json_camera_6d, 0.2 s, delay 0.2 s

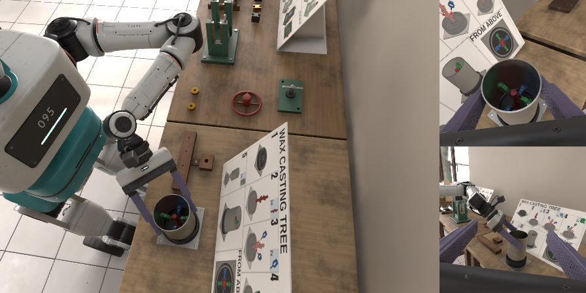R -373 216 466, 81 -50 31, 59 74 -34, 128. L -110 176 677, 43 86 27, -84 49 -22, 88. Base. Camera 794, -4 -47 -88
{"right": {"position": [-0.373, 0.216, 0.466], "rotation": [0.057, -0.453, -0.889, 0.587, 0.736, -0.337], "gripper": 0.128}, "left": {"position": [-0.110, 0.176, 0.677], "rotation": [0.323, 0.129, -0.938, -0.841, 0.493, -0.222], "gripper": 0.088}, "base": [0.000, 0.000, 0.000]}

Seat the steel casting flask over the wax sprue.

{"right": {"position": [-0.373, 0.216, 0.467], "rotation": [0.057, -0.453, -0.890, 0.587, 0.736, -0.337], "gripper": 0.128}, "left": {"position": [-0.109, 0.179, 0.682], "rotation": [0.323, 0.129, -0.937, -0.841, 0.493, -0.222], "gripper": 0.078}, "base": [0.000, 0.000, 0.000]}
